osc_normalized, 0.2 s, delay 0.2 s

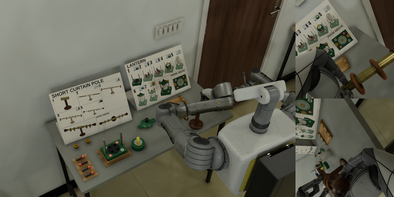R 568 -332 124, -30 87 40, 26 48 -84, 38, tips 14 22 134, 26 77 135, 7 76 135, -11 44 71. L 550 -173 133, 0 0 -100, -100 -9 0, 4, tips 16 -36 134, 17 -64 136, 7 -49 68, -11 -47 60. Base. Camera -489 763 1441, 65 -34 -68, -45 -89 1

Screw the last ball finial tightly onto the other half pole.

[0.008, -0.002, 0.003, 0.000, 0.000, 0.000, 0.33, 0.000, 0.000, 0.000, 0.000, -0.020, 0.000, -0.006, 0.014, 0.001, 0.000, 0.000, 0.000, 0.000, 0.000, 0.000, 0.000, 0.000, 0.000, 1.00, 0.000, 0.000, 0.000, 0.000, 0.000, 0.000, 0.000, 0.000, 0.000, 0.000, 0.000, 0.000, 0.000, 0.000, 0.000]
